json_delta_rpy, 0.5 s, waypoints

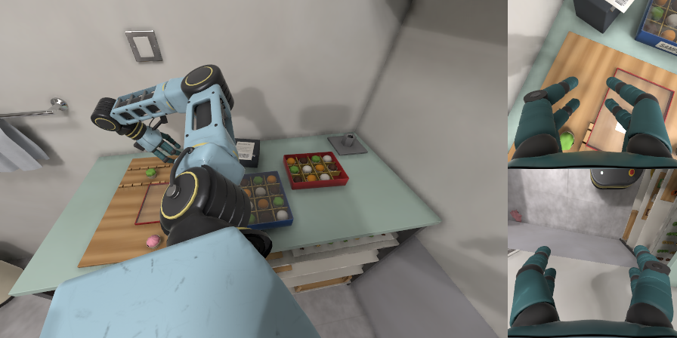R 484 -204 244, 0 0 -100, 0 100 0, 112, tips 19 -66 131, 19 66 131, -19 66 131, -19 -66 131. L -4 669 129, 54 9 -83, 17 -99 1, 38, tips 19 27 131, 19 -27 131, -19 -27 131, -19 28 132. Base. Head 70 44. Camera 81 79 560, 25 67 -70, 94 -35 0

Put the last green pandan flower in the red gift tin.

{"right": {"position": {"x": -0.3, "y": -0.1, "z": 0.1}, "rotation": {"roll": 0.0, "pitch": -0.1, "yaw": 0.0}}, "left": {"position": {"x": -110.5, "y": 44.9, "z": -22.3}, "rotation": {"roll": 0.4, "pitch": 0.4, "yaw": 15.0}, "thumb": {"thumb_x": 0.0, "thumb_y": -0.2, "thumb_z": -0.2}, "index": {"index_x": 0.0, "index_y": -0.3, "index_z": 0.1}, "middle": {"middle_x": 0.0, "middle_y": -0.2, "middle_z": 0.4}, "ring": {"ring_x": 0.0, "ring_y": 0.6, "ring_z": -0.2}}, "base": {"forward": 0.1, "left": 0.0, "turn_left": 0.0}, "head": {"pan": -0.1, "tilt": 0.0}}
